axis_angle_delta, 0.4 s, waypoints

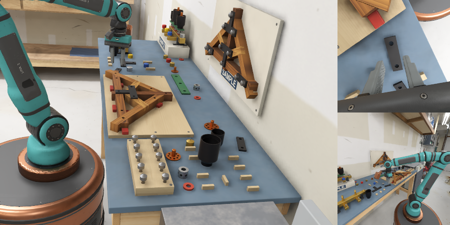R 388 111 54, 0 -1 -100, -85 53 0, 34. Base. Camera -61 -1352 560, 41 80 -44, 91 -40 10

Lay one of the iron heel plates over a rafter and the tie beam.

position: 0.0 0.1 -4.1; rotation: 0.94 -0.32 0.12 0.4
base: 0.0 0.0 0.0
